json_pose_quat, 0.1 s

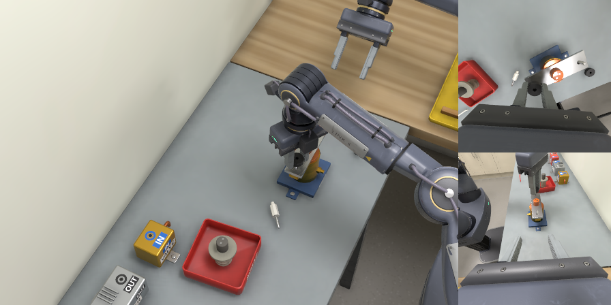R 435 -420 173, 15 76 -63, 98 -18 1, 56. L 493 -183 130, 0 0 -100, -68 -73 0, 27. Camera 348 628 1291, 20 -55 -81, -95 -30 -3
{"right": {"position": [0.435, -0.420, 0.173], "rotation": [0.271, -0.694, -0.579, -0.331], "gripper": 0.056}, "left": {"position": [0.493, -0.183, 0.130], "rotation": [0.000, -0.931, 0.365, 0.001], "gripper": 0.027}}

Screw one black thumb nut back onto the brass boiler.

{"right": {"rotation": [0.271, -0.693, -0.579, -0.332]}, "left": {"position": [0.493, -0.184, 0.127], "rotation": [0.001, -0.959, 0.284, 0.001], "gripper": 0.000}}
